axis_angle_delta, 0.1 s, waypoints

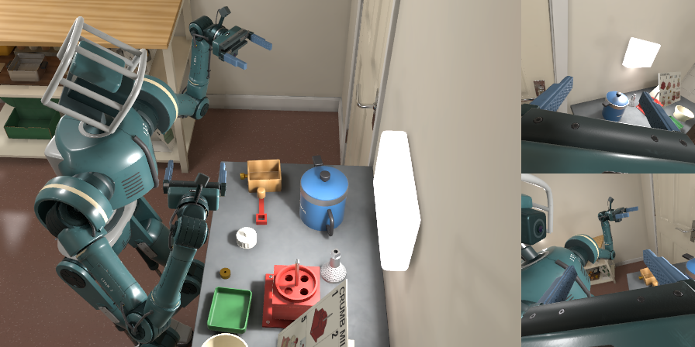R 324 -73 389, -31 95 -7, 95 30 -10, 110. L 317 414 384, 93 -35 -7, -35 -94 0, 110. Base. Camera 777 -978 1373, -22 67 -71, 96 29 -2

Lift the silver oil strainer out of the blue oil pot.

right position: 0.8 0.8 -0.5; gripper: 7.0
left position: 0.6 -0.3 -1.0; gripper: 7.0
base: 0.0 0.0 0.0
